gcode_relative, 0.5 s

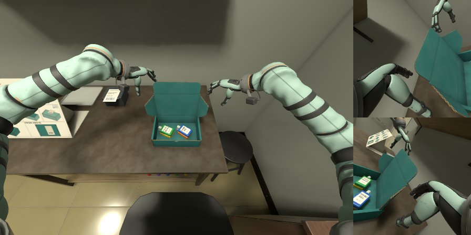R 519 -171 217, 11 24 -96, 69 68 25, 61, tips 13 3 105, 18 76 106, 3 76 105. L 556 128 248, 20 -11 -97, -74 64 -22, 81, tips 13 11 103, 18 -85 105, 3 -90 105. Base. Head 0 45. Camera 139 0 563, 62 0 -79, 0 -100 0

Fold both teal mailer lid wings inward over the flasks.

T1 G91 G1 X9.3 Y6.8 Z-5.3 A7.1 B9.3 C-15.4 S60.8
T2 G91 G1 X8.7 Y-73.8 Z-7.2 A-2.3 B0.5 C19.6 S80.6
